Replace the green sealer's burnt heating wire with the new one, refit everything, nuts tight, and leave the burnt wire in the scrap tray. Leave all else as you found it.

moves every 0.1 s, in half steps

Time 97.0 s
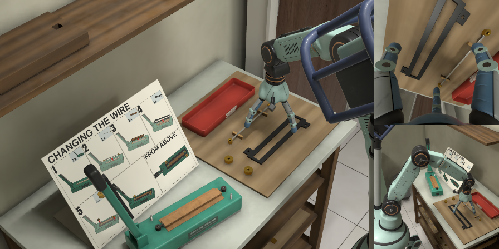C541 R554779570500600499424500565142t500418646i571541647m430541647e589671505

R496482498i490494500
R486472483500502500500t500511500i491495499m508495499
R470466458500504500500t500507500i491495499m508495499
R455470439500504500500t500505500i490494500m509495500
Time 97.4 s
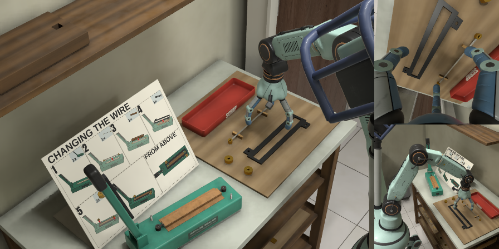C541 R551774566499600499425500566118t500433647i558533647m442533647e590669501

R447480430500506500500t500505500i489494500m510495500
R443490428500506500500t500506500i489494500m510494500
R443496425498506501500t500507500i490494500m510494500
R442500423498506501500t500508500i490494499m510494500
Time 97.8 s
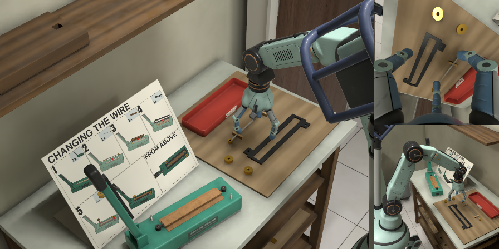C541 R541771552500600500428500569096t500439647i546527647m453527647e589666494

R443500425498506501500t500508500i490494495m510494496
R443500425498506501500t500509500i490494491m510494492
R443500425497506499500t500509500i489494488m512493487
R443500425497506499500t500511496i496498494m506496492
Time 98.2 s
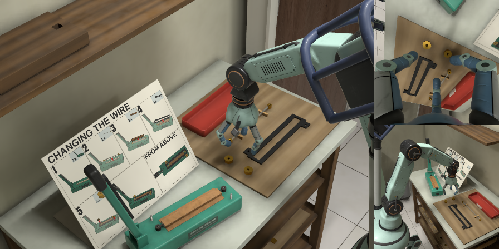C541 R527771534500600500432500573064t500452647i531518637m469518639e587665489

R443500425498506501500t500512491i496498495m503498494
R443500425498506501500t500512488m502499497
R443500425498506501500t500509494i497498498
R443500425498504501500t500505501i494496497m507496497
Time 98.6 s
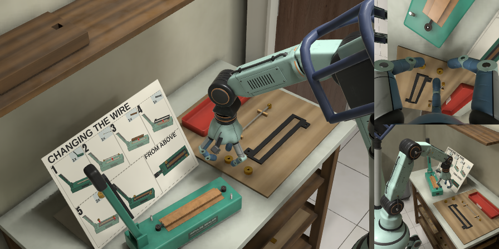C541 R514771518500600500435500576048t500467636i527516633m473516632e583666486

R442500423498506501500t500499501i500500499m501500500
R443500425498506501500t500501496i501501500
R446502425498506501500t500502497i497499499m503499499
R446506425498506501500t500499499i501501501m498501501
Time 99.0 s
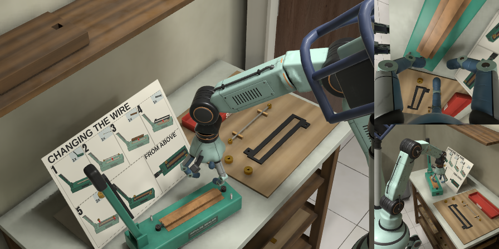C541 R503771503500600500438500578044t500468635i525515632m475515632e576669483

R444512426498506501500t500500498i502501501
R452520438
R467528457498502501500
R483526478
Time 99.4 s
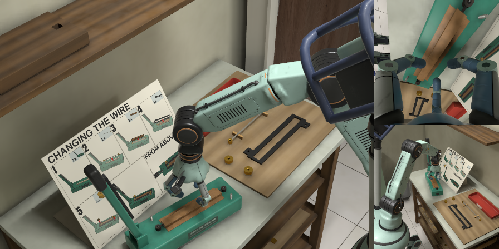C541 R492774489500600499441501581046t500469633i526515632m473515633e568673480

R495514492
R499506498
hold
hold
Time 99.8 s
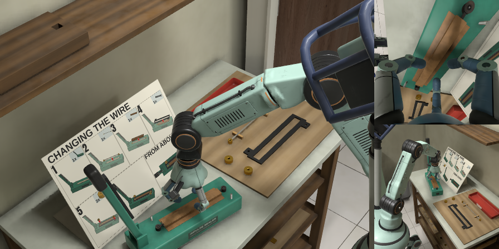C541 R491777487500600499441501581046t500469633i527516632m473516633e567674480

hold
hold
R500502500
hold
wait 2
